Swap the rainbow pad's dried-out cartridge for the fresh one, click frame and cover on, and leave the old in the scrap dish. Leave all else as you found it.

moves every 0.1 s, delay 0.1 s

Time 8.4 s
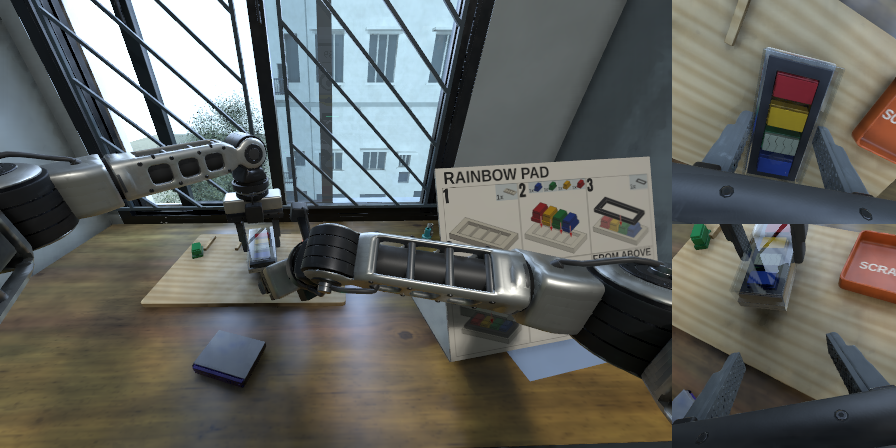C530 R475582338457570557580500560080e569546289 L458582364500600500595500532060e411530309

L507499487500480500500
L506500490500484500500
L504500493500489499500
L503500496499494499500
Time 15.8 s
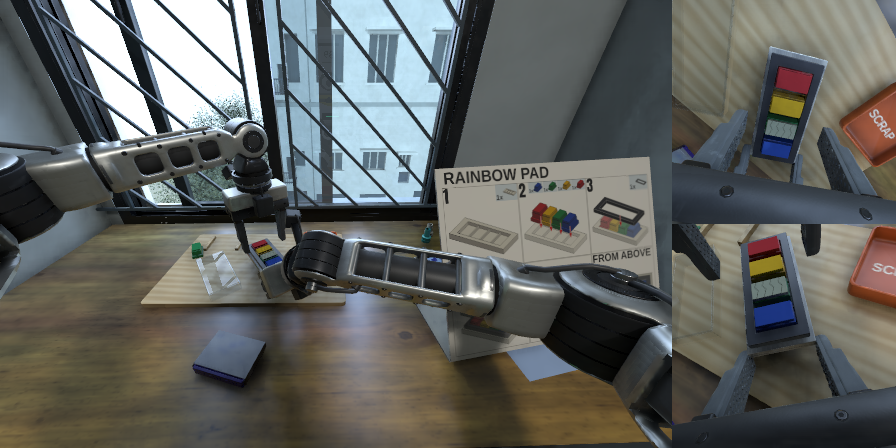C530 R471588345457570557580500560059e563549289 L461575357500600500580500560070e409527308

hold
L500504500500500499500
L500508500499500499500
L500513500499500499500
L501515500
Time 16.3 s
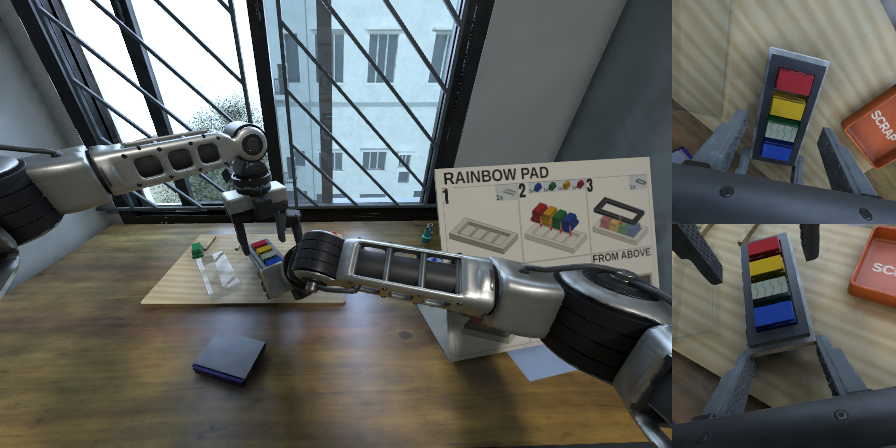C530 R471588345457570557580500560059e563549289 L461577357501600500580499560070e409528308

L500513500
L500509500
hold
L500501500
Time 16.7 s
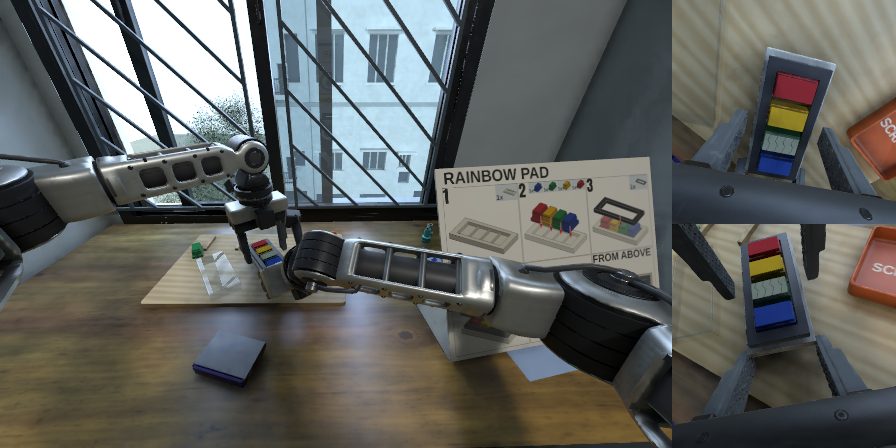C530 R471588345457570557580500560059e563549289 L461582358502600500580499560070e409530308

hold
hold
L500500500500500500460
L500500500500500500460
L500500500500500500460
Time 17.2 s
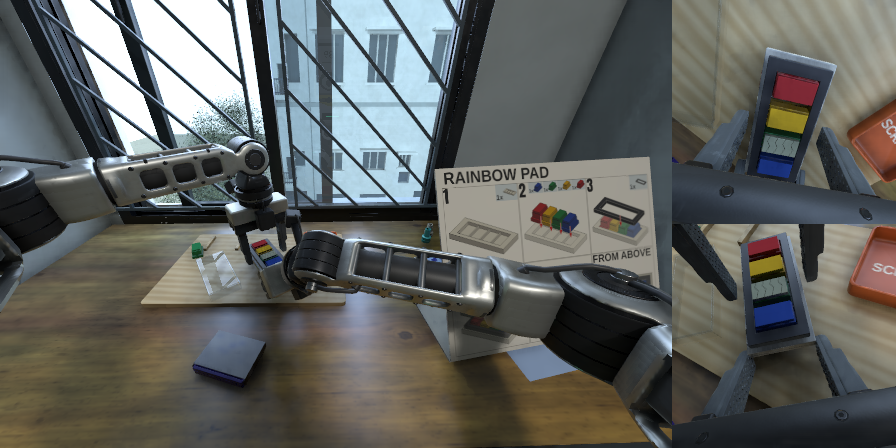C530 R471588345457570557580500560059e563549289 L461583358502600500580499560053e409530308

L500500500500500500490
R500500500500500500515 L500500500500500500490
R500500500500500500514 L500500500500500500490
hold
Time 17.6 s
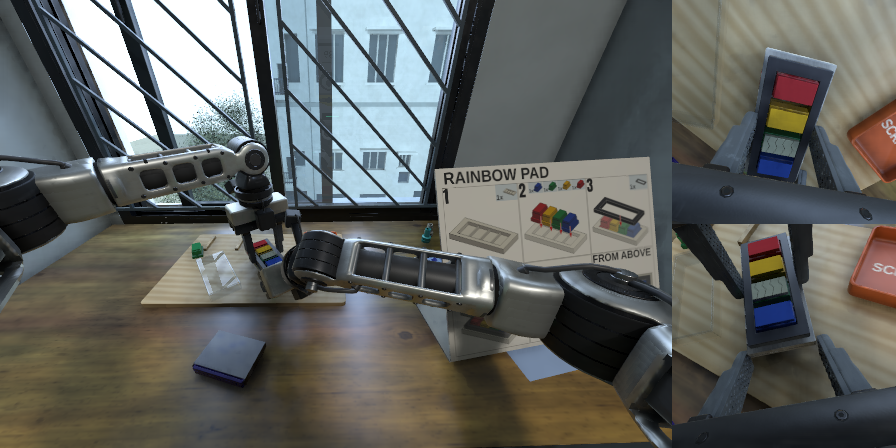C530 R471588345457570557580500560063e563549289 L461583358502600500580499560052e409530308

hold
R499500501 L500501500
R498502503 L500504500
R497503504 L500508500500500501500
R497503505 L500511500
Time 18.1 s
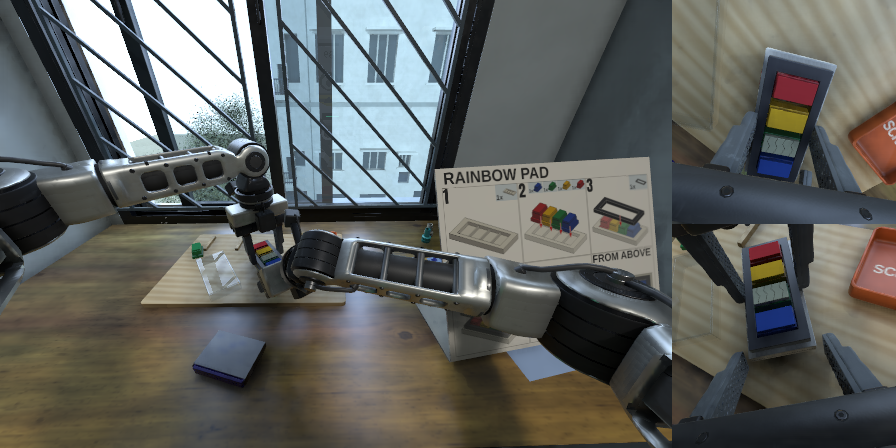C530 R471589345457570557580500560073e562549289 L461584358501600500580499560052e409531308

R497502504 L500510500501500501500
L500507500
L500504500
hold
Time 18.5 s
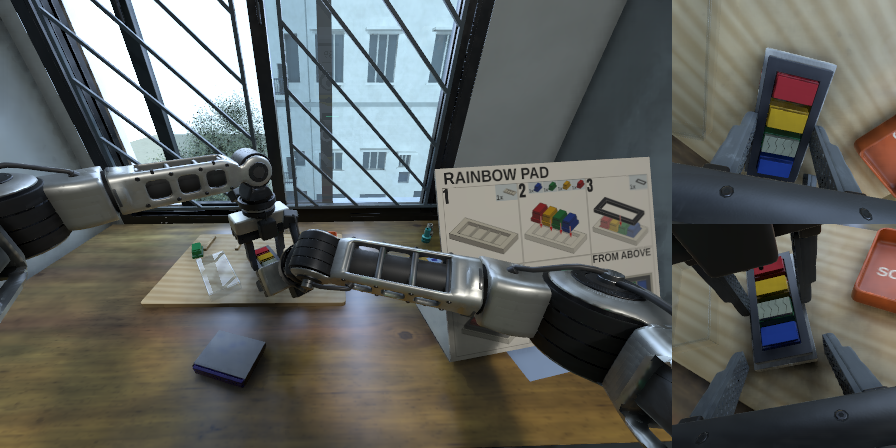C530 R470590347457570557580500560073e561549289 L461588358500600500580500560052e409532308

hold
hold
R500500500501500501460
R500500500501500501460
R500500500500500500460
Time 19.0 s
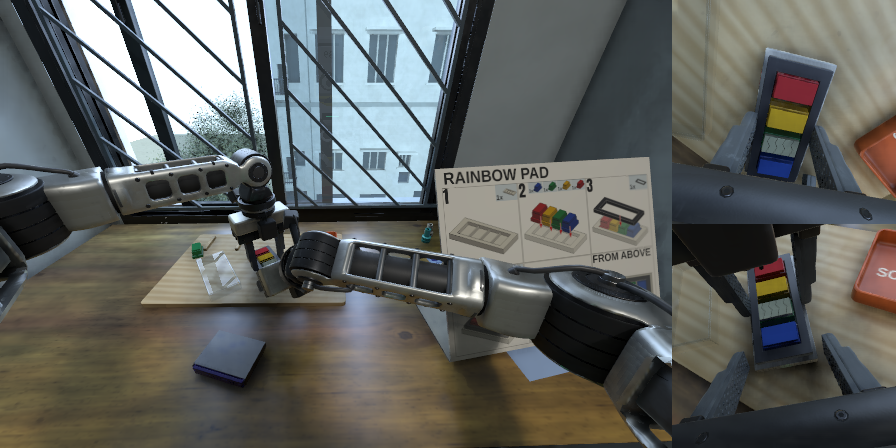C530 R470590347456569558580500560059e561550289 L461588358501600500580499560052e409532308

R500500500500501500490
R500500500500501500490
R501500500500500500490
hold
hold
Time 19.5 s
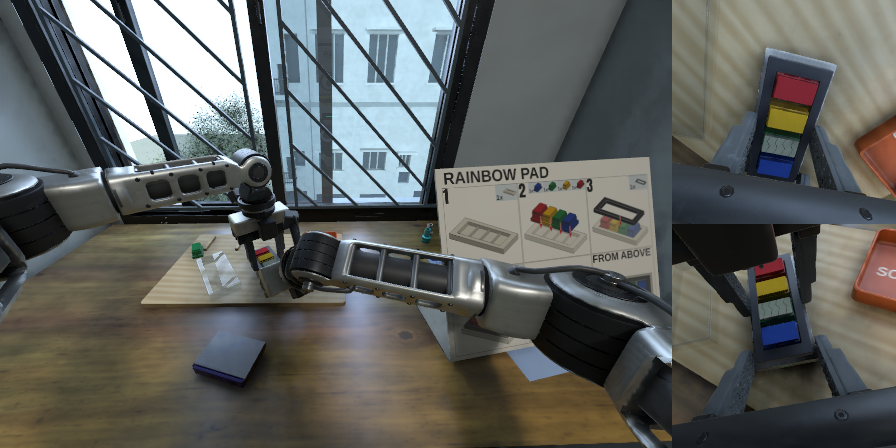C530 R470590347456569558580500560059e561550289 L461588358501600500580499560052e409532308

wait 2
L499496500
L499492500
L500486500
L499483499
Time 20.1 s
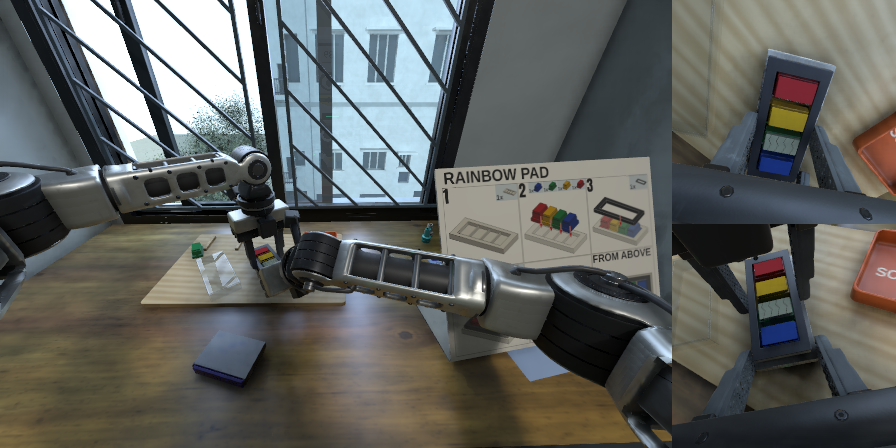C530 R470590347456569558580500560059e561550289 L461586358500600501580500560052e409532308

R499500500 L490483497
R499500500500500500521 L477484494
L464491490e474496481
L455497488
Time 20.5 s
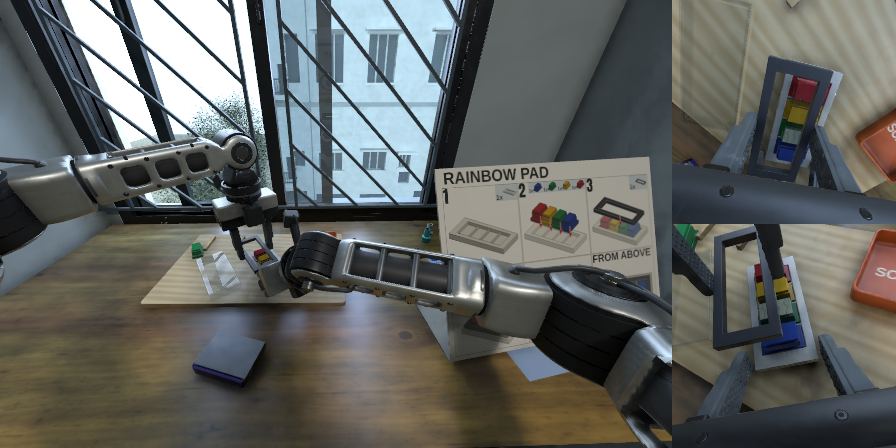C530 R470590347457569558580500560080e561550289 L454579356500600501580499560052e405530305

L455502487
L461505489
L476511493
L491516497
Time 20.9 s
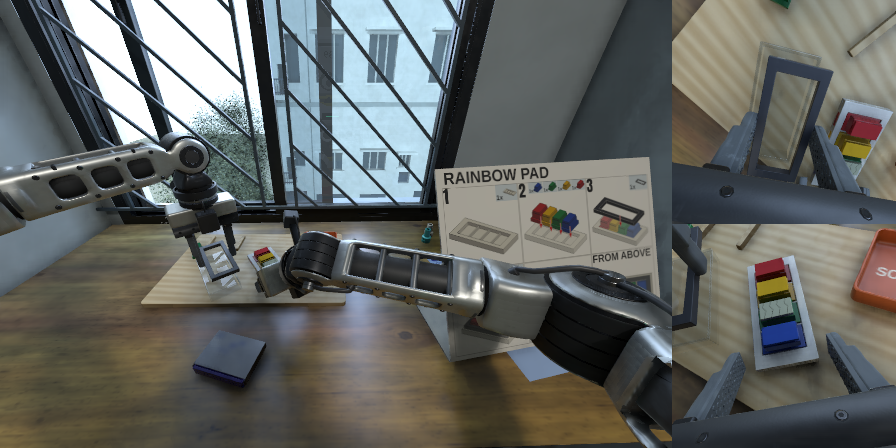C530 R470590347457569558580500560080e561550289 L438580351500600501580499560052e392531294

R502497498 L499515500
R505492494 L500509500
R510485488 L500504500
R514480482e520494498 L500502500500500500517
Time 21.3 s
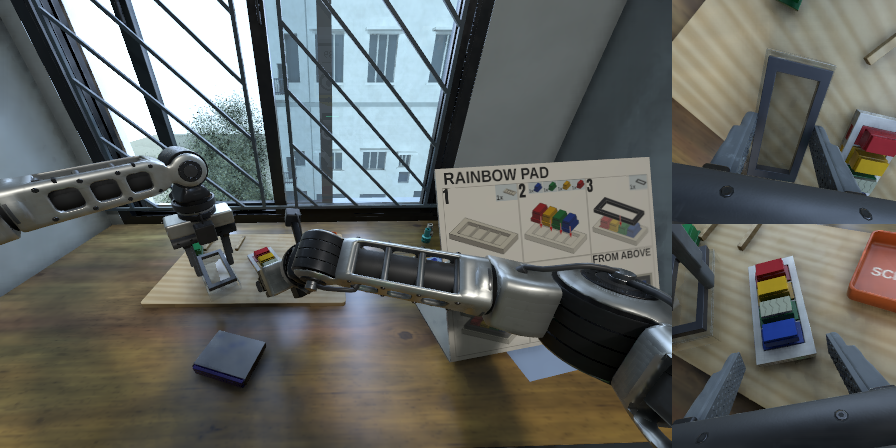C530 R471588345457569558580500560080e563549289 L435586350500600500580500560052e391533293

R524479478499502500500
R533480477499505500500
R540483477500507500500
R545488478500508499500
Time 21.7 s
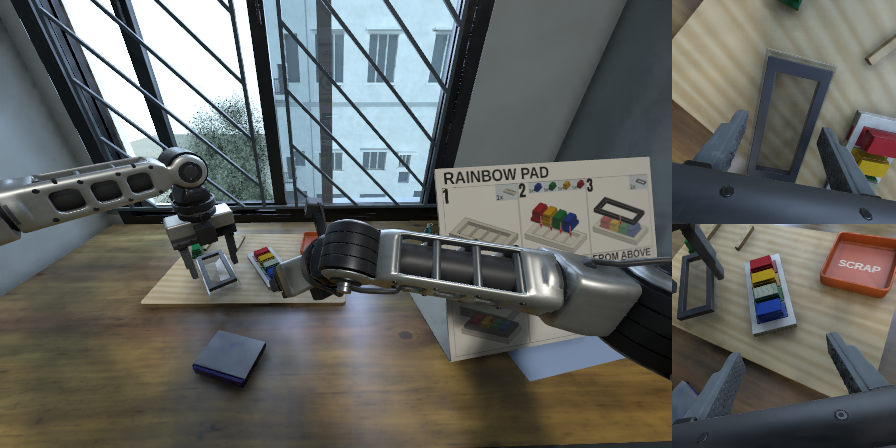C530 R481579337458569559582500557080e574545288 L435586350500600500580500560069e391533293

R546490479500508499500
R545491480500508500500
R540493483499507500500
R532495486499506500500
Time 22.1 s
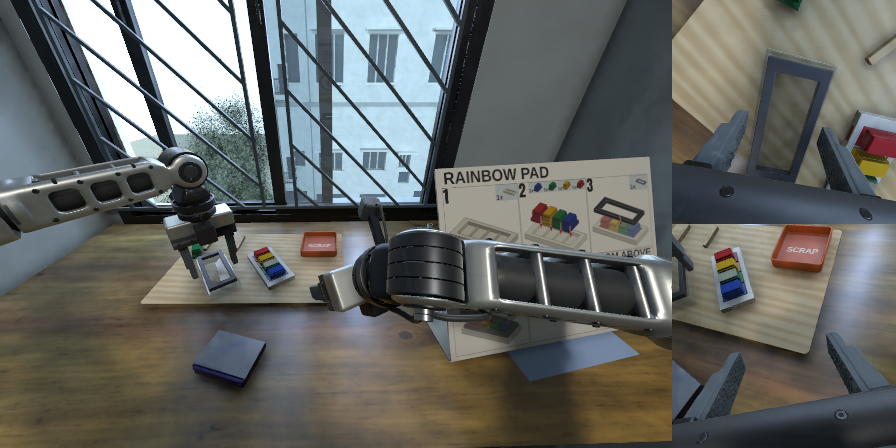C530 R501574327466569564588500547080e591543281 L435586350500600500580500560069e391533293

R522496490500505500500e517501489
R513498494e510502493
R506500498e503500497
hold
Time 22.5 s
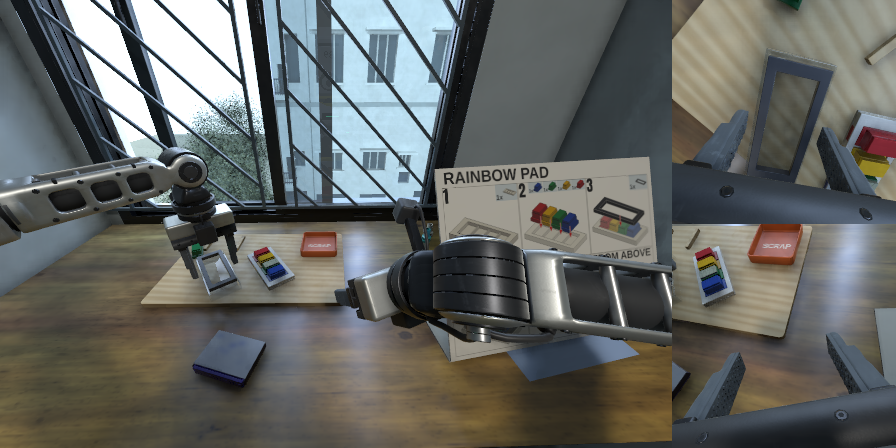C530 R511572322470569566591500541080e599542276 L435586350500600500580500560069e391533293

R500500500
L500500500
L500499500
L500494500
L502488500500500500484
L511483502
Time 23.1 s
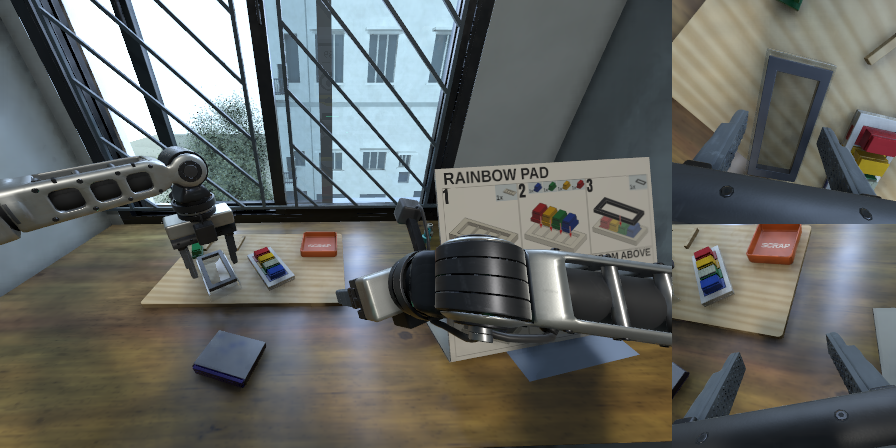C530 R512572322470569566591500541080e599542276 L435585350500600500580500560069e391533293

L523482504
L538489506e522491521
L547497507e529490525
L546500508e530495524
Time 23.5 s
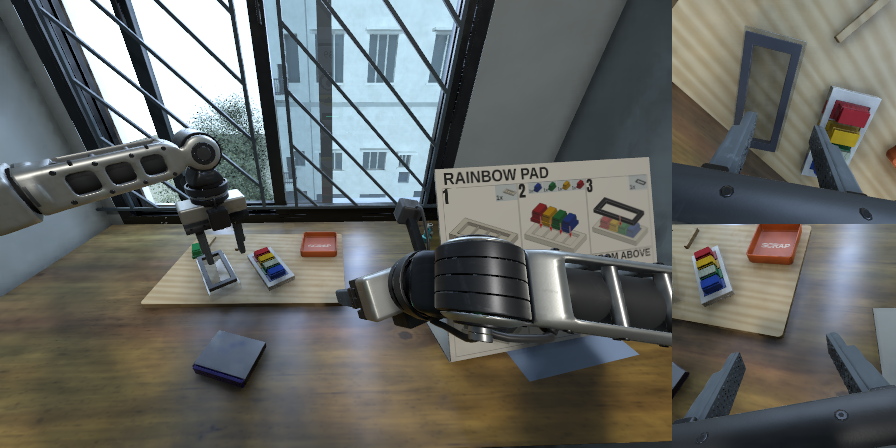C530 R512572322470569566591500541080e599542276 L442579351500600500580500560053e397530299

L540502507e527497519
L527505504e518500512
L514505502
L505504501
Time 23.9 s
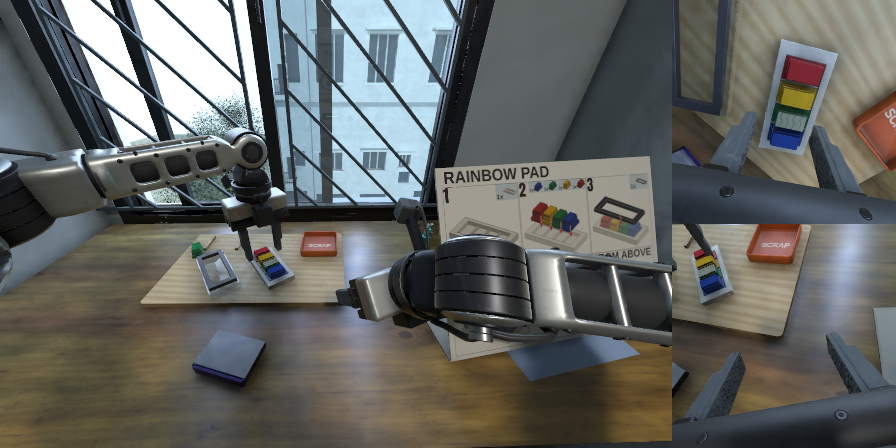C530 R512572322470569566591500541080e599542276 L461579354500600500580500560053e408528307

hold
hold
hold
L500504500
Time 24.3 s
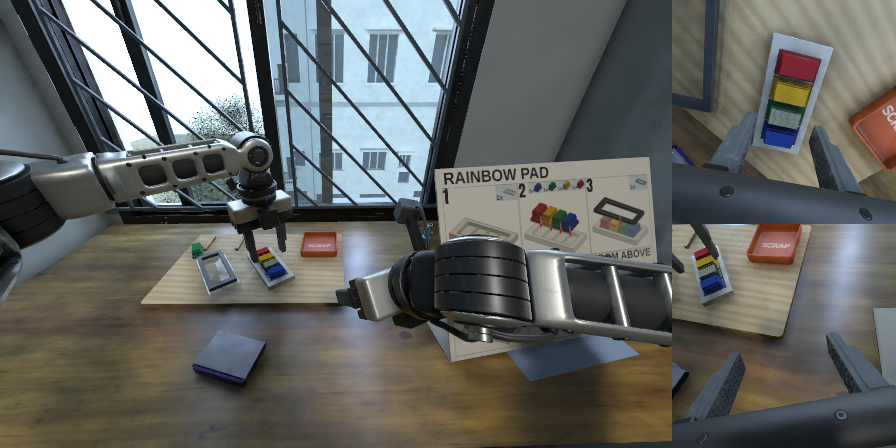C530 R512572322470569566591500541080e599542276 L463580355500600500580500560053e409529308

L501509500
L500515500
L500517501500501500500
L500514501
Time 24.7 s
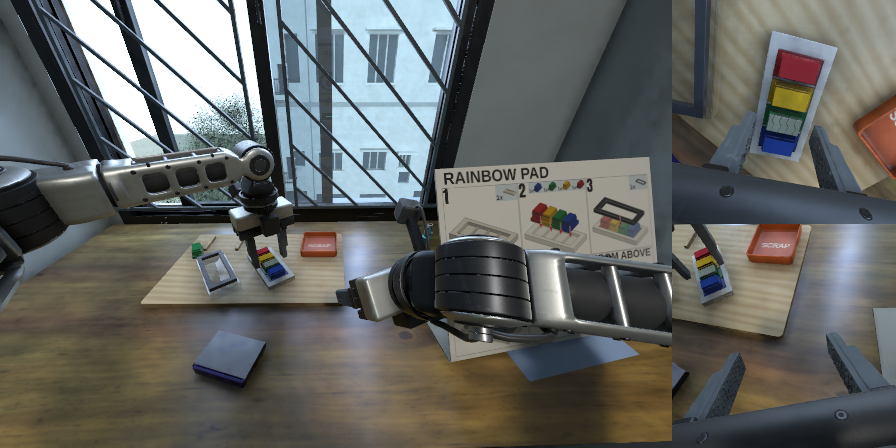C530 R512572322470569566591500541080e599542276 L464585355500600500580500560053e409530308

L500509500
L500504499
hold
hold
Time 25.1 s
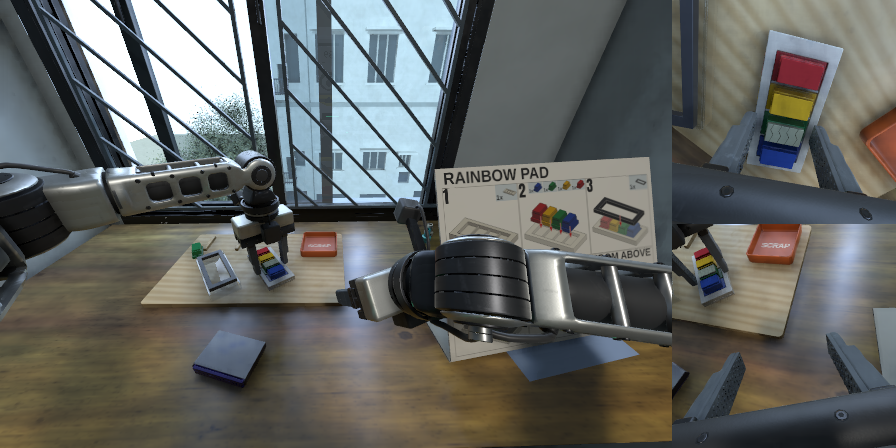C530 R512572322470569566591500541080e599542276 L464589355500600500580500559053e409532308

L500500500500500500460
L500500500500500500460
L500500500500500500461
hold
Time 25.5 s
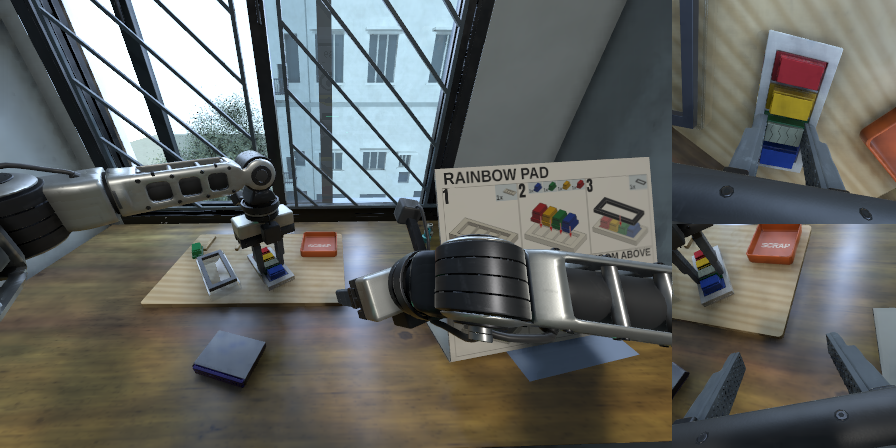C530 R512572322470569566591500541080e599542276 L464589355500600500580500560033e409532308

L500499500
L500495500
L501490501
L502481502
L505475504500498500500
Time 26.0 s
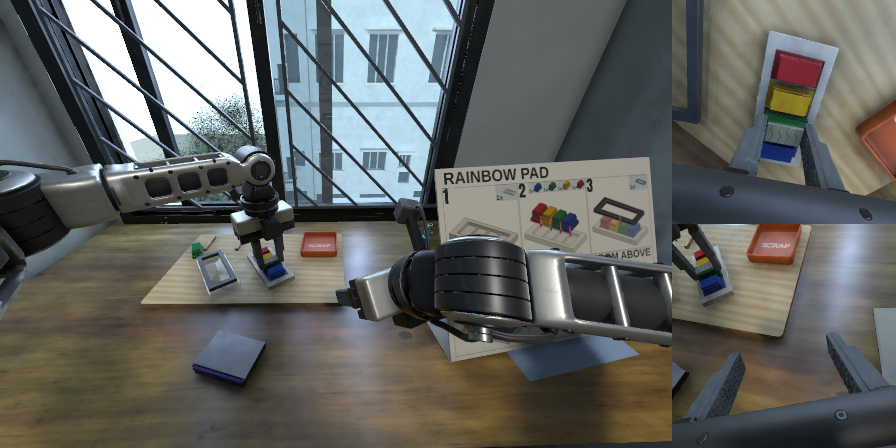C530 R512572322470569566591500541080e599542276 L464586355500600500580500560033e409532308

L514480513500489500500
L523490521500480500500
L529496526500476501500e539493516
L531499529501476500500
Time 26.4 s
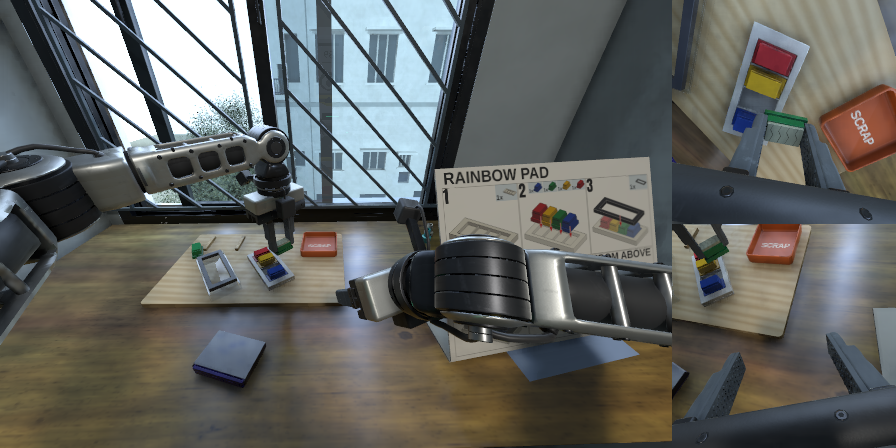C530 R512572322470569566591500541080e599542276 L471578362500600499566500575033e417529312

L532500530501476500500
L530501528500476500500
L525501522501479500500
L518503516501483500500
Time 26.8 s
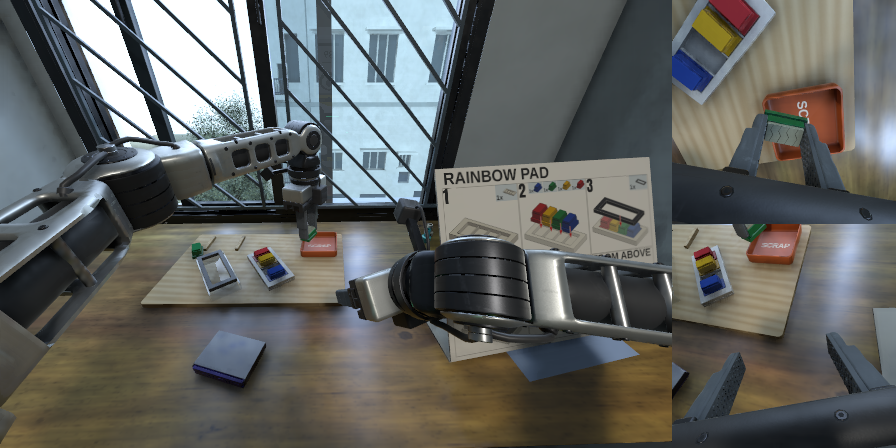C530 R512572322470569566591500541080e599542276 L484578374500600499535501594033e438528318

L511505511501491500500
L507506507
hold
hold
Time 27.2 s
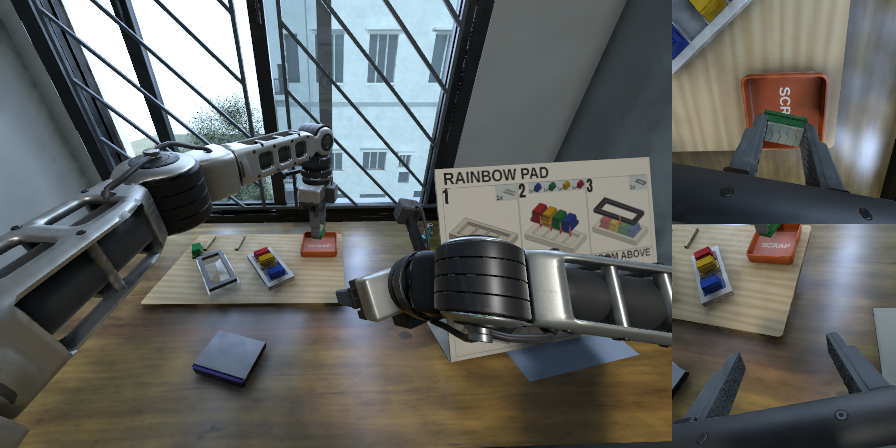C530 R512572322470569566591500541080e599542276 L489580378500600500524500597033e449529319

hold
L500503500
L501506500
L501510499
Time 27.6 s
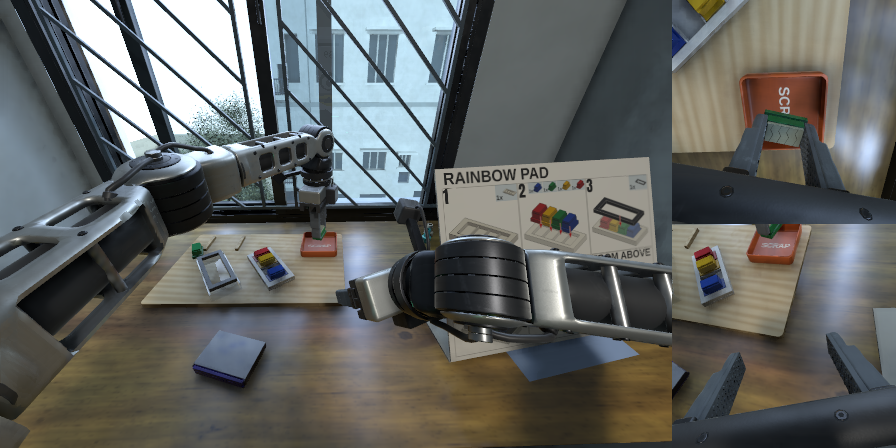C530 R512572322470569566591500541080e599542276 L489581378500600500524500597033e449530319

L501514499
L500514500
L500512500
L500509500
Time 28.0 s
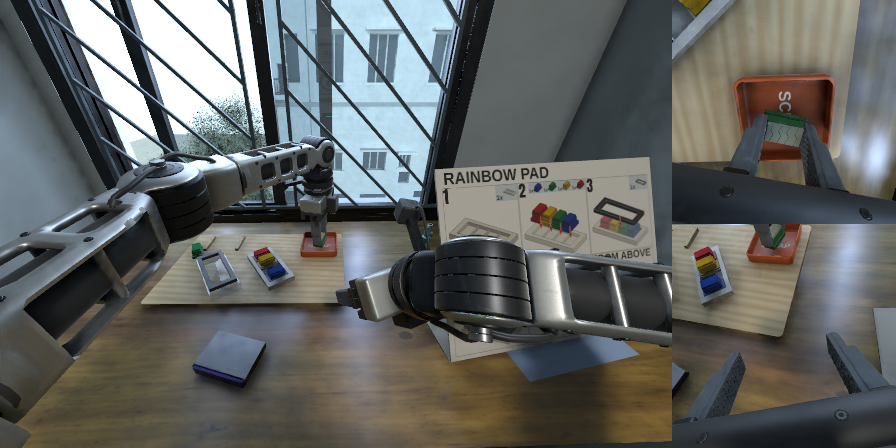C530 R512572322470569566591500541080e599542276 L489586378500600500524500597033e448532319

L500506500
hold
hold
hold
L500500500500500500514
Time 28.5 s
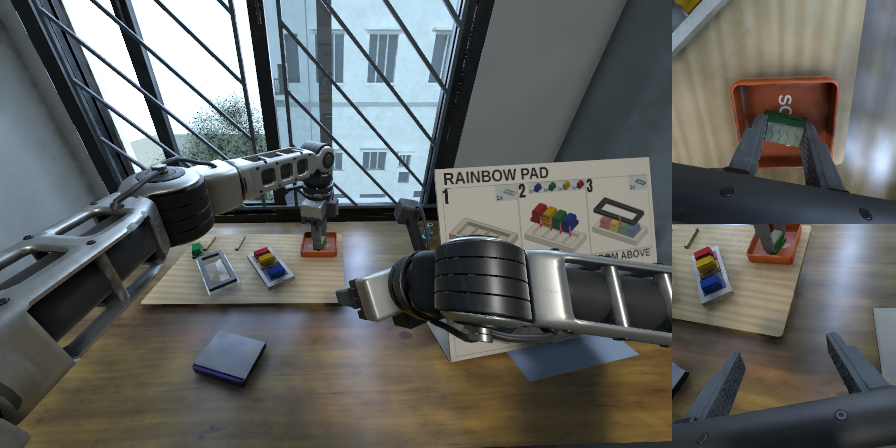C530 R512572322470569566591500541080e599542276 L489589378500600500524500597033e448534319

L500500500500500500512
hold
hold
L500497500
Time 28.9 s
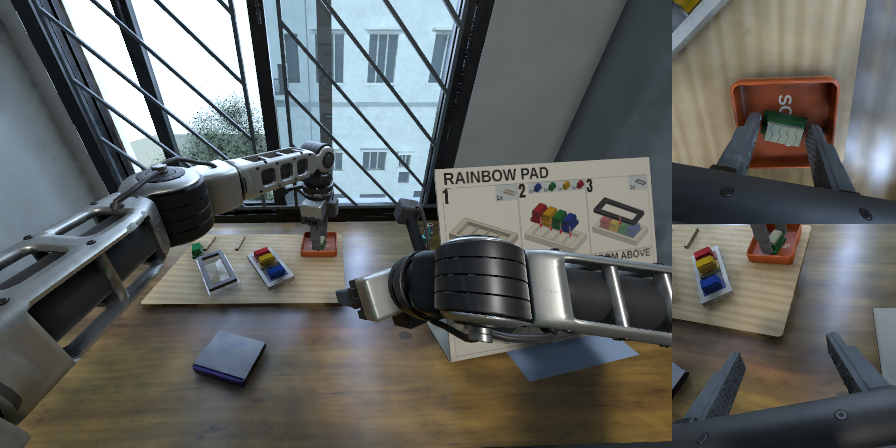C530 R512572322470569566591500541080e599542276 L489589378500600500524500597045e448534319

L500493500
L498486500500499500507
L493478500500498500500e495486499
L480479498500495500500
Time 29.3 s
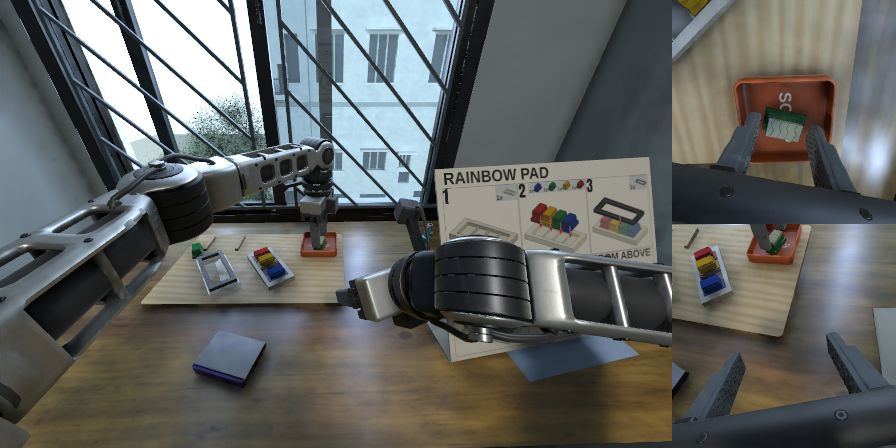C530 R512572322470569566591500541080e599542276 L489585378500600500524500597053e448532319

L464489497500491500500
L454497497500488500500
L451500496500487500500
L451500496500487500500
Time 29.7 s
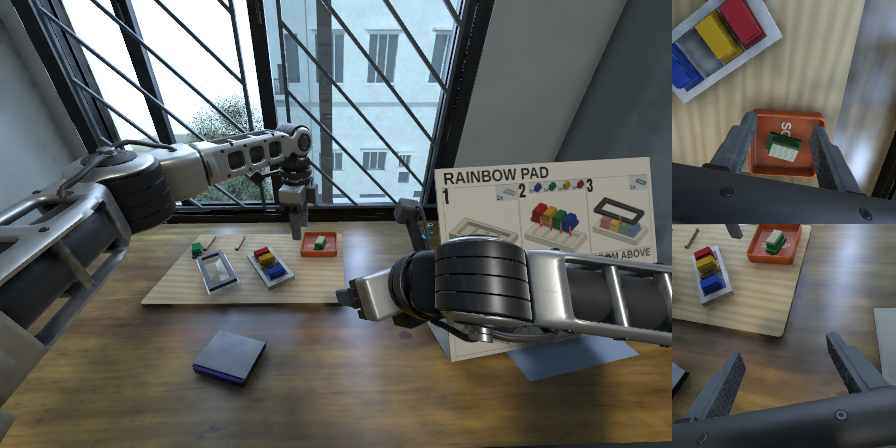C530 R512572322470569566591500541080e599542276 L478580377500600500514500599052e434529317

L451500496499487500500e464499488
L452500496499487500500e467496486
L452500496500487500500
L451500496500488500500
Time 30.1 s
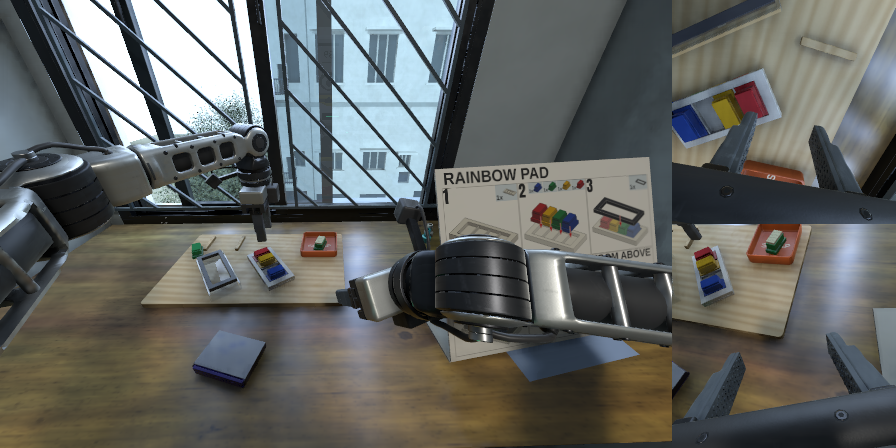C530 R512572322470569566591500541080e599542276 L456580375500600500494500600052e418528312

L451500496500488500500
L452500496500487500500
L452500496499487500500
L455501497499488501500
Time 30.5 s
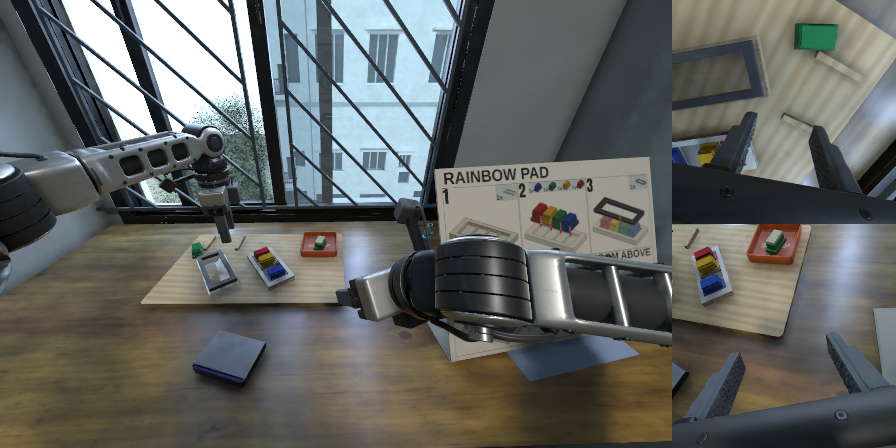C530 R512572322470569566591500541080e599542276 L432580373500600501472499596052e406529306

L461502497500489501500
L472503498500492500500
L484505499500496500500
L493505500
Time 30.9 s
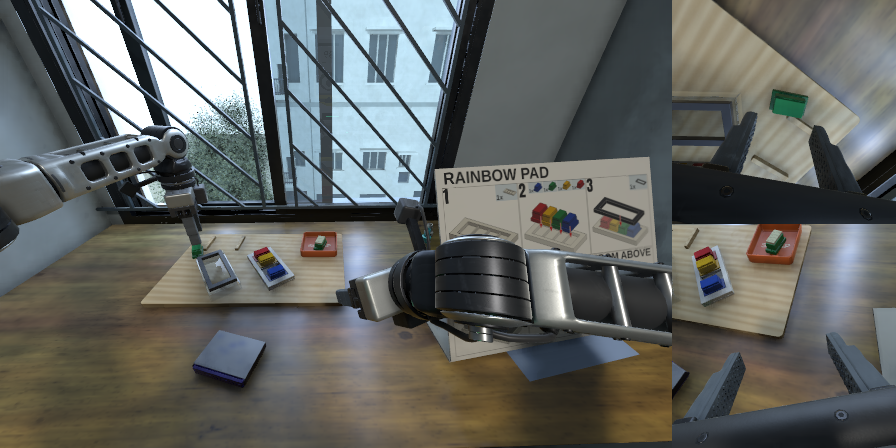C530 R512572322470569566591500541080e599542276 L415580372500600500457500590052e400531301

hold
hold
hold
L500504499
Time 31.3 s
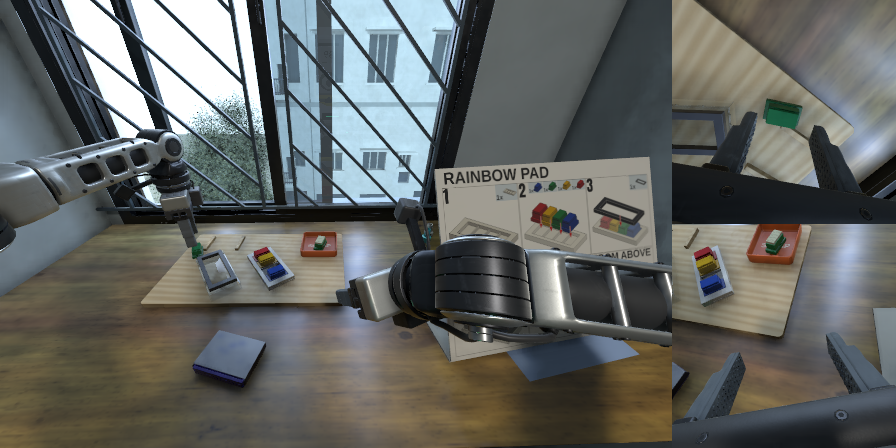C530 R512572322470569566591500541080e599542276 L413582372500600500456500590052e399531301

L501509499500499500500e499499499
L500514500
L501516500
L500515499
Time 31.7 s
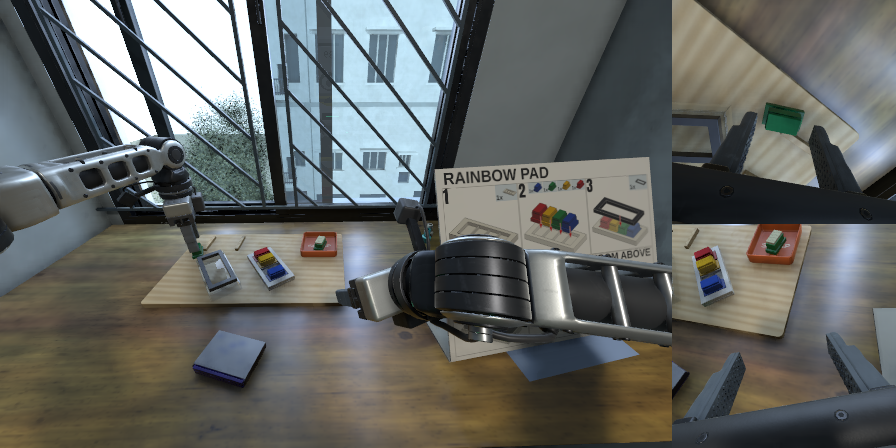C530 R512572322470569566591500541080e599542276 L413586372500600500455500590052e399531301

L500509500
L500504500
hold
hold
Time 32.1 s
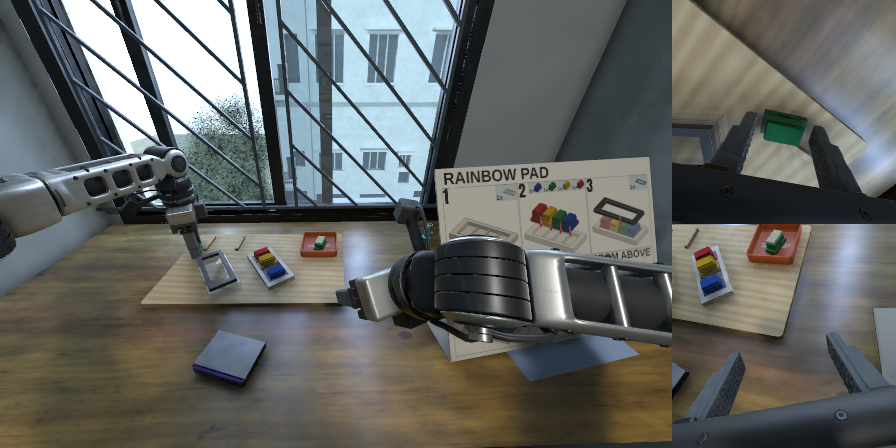C530 R512572322470569566591500541080e599542276 L413590371500600500455500590052e399533301

hold
L500500500500500500460
L500500500500500500460
L500500500500500500460
L500500500500500500490
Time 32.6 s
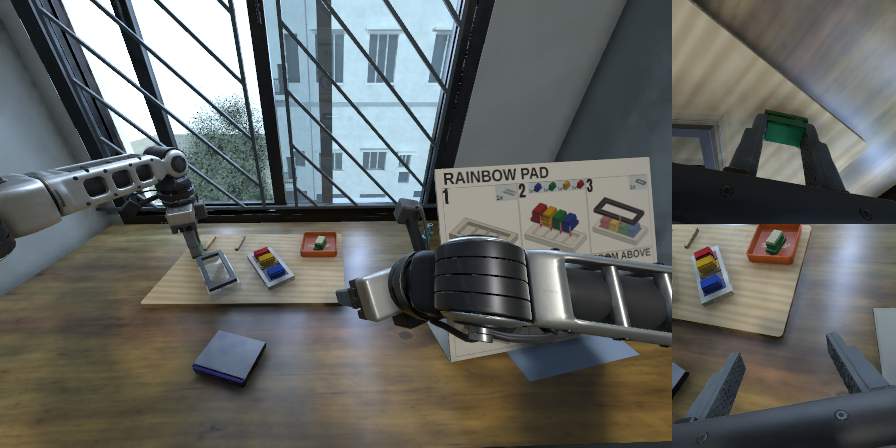C530 R512572322470569566591500541080e599542276 L413590371500600500455500590033e399533301

L500497500500500500490
L500492500500500500490
L502485500500501500500
L505478498500503500500
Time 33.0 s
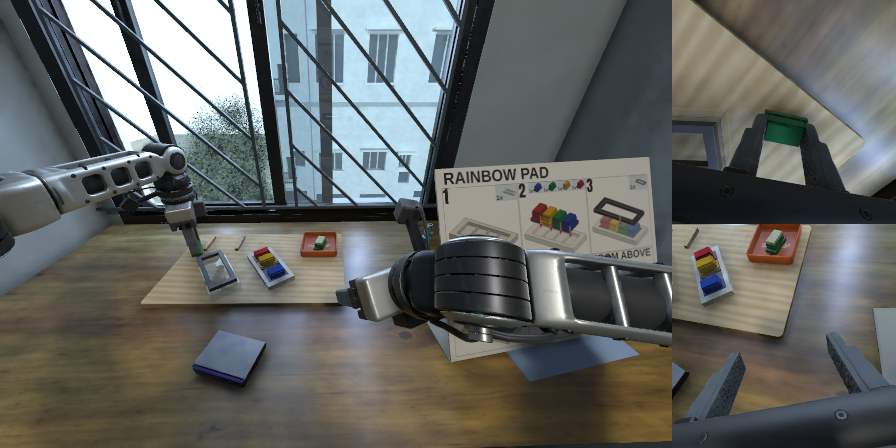C530 R512572322470569566591500541080e599542276 L413588371500600500455500590033e399533301

L514479496500509500500
L523488492500518500500
L530497490500525500500
L532500489500526500500
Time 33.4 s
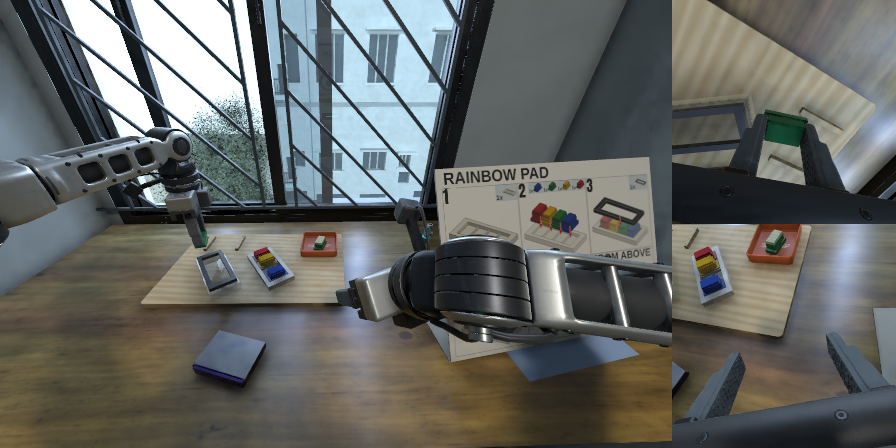C530 R512572322470569566591500541080e599542276 L421580369500600500474500597033e399530300

L533500489500526500500e502497501
L533500489499526500500e504496502
L533500489499526499500
L533500489499526500500
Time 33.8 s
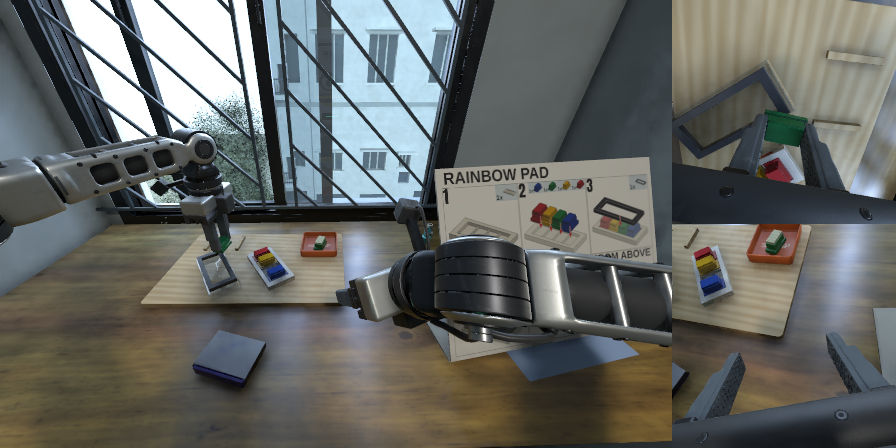C530 R512572322470569566591500541080e599542276 L434580365499600501510499600033e400529301

L533500489500526500500
L533500489500526500500
L532500490500526499500
L532500490500526500500
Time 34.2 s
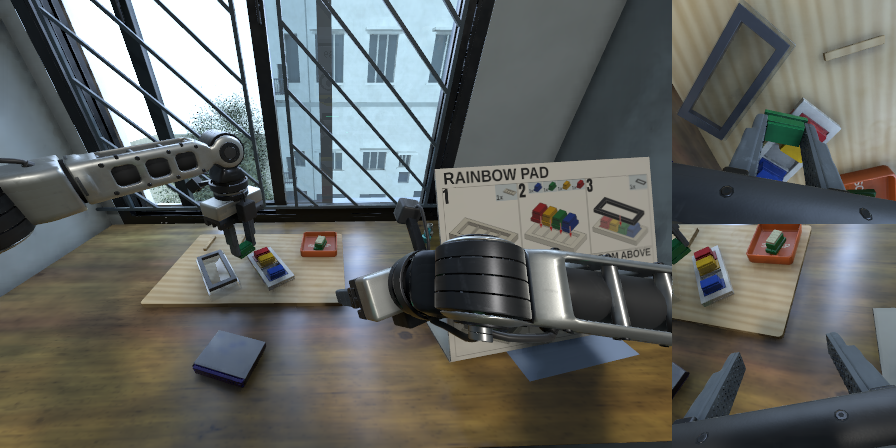C530 R512572322470569566591500541080e599542276 L450580359500600501553500585033e403529304

L529501490500524500500e511497507
L522501493499521500500e509496505
L515503495499515500500
L510505497
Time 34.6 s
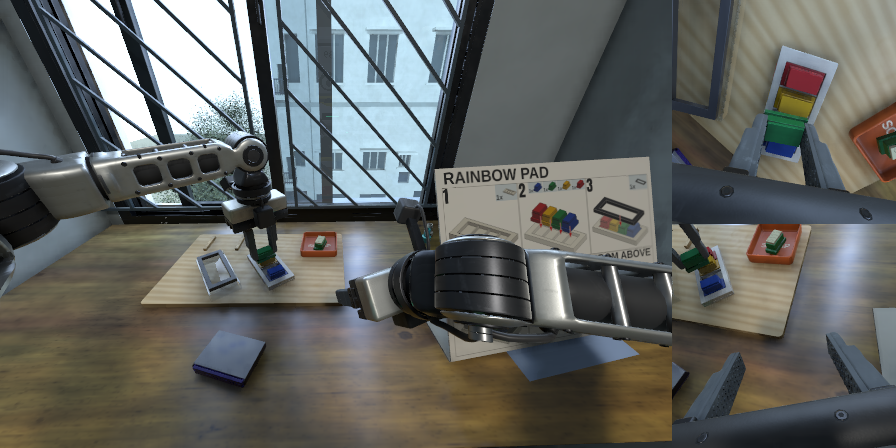C530 R512572322470569566591500541080e599542276 L461581356499600500578500562033e408528307

L507505498500501499500
hold
hold
hold
L499503500
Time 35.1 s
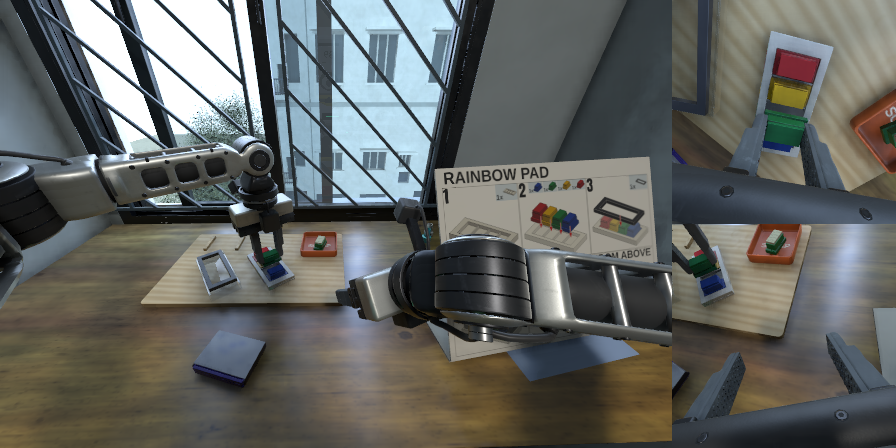C530 R512572322470569566591500541080e599542276 L464582355500600500580500560033e409529308

L499507500
L500512500
L500514500
L500511500
